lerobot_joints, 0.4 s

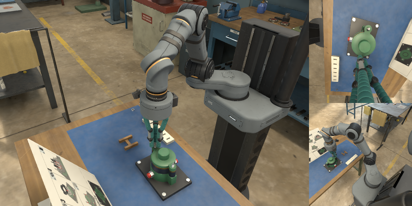R joints 38 -65 25 91 -22 76 -140, 520 72 976, 0 0 -100, 57 82 -1, 11. Torso joints 718. Base. Camera 863 566 1580, -46 -67 -59, -83 55 2
{"j1.pos": 38.0, "j2.pos": -64.7, "j3.pos": 24.9, "j4.pos": 90.6, "j5.pos": -21.6, "j6.pos": 76.4, "j7.pos": -140.1, "grip.pos": 9, "t1.pos": 717.7, "forward.pos": 0.0, "left.pos": 0.0, "turn_left.pos": 0.0}

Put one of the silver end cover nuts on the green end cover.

{"j1.pos": 38.3, "j2.pos": -65.0, "j3.pos": 25.2, "j4.pos": 91.1, "j5.pos": -21.2, "j6.pos": 75.4, "j7.pos": -139.8, "grip.pos": 0, "t1.pos": 717.6, "forward.pos": 0.0, "left.pos": -0.1, "turn_left.pos": 0.0}
